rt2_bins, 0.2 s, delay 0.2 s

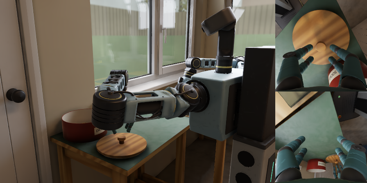R 365 -135 122, 10 36 -93, -96 29 1, 80, tips 18 -48 131, 19 48 131, -19 48 131, -19 -48 131. L 337 302 87, 0 -1 -100, 46 89 -1, 42, tips 19 29 131, 19 -29 131, -19 -29 131, -19 29 131. Base. Camera -380 834 466, 73 -64 -24, -66 -75 -1

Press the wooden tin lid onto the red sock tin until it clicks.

0 128 128 128 128 128 128 70 128 128 128 128 128 128 128 128 128 128 128 128 126 126 114 129 128 128 182 128 124 127 128 135 126 128 135 127 128 122 127 128 128 128
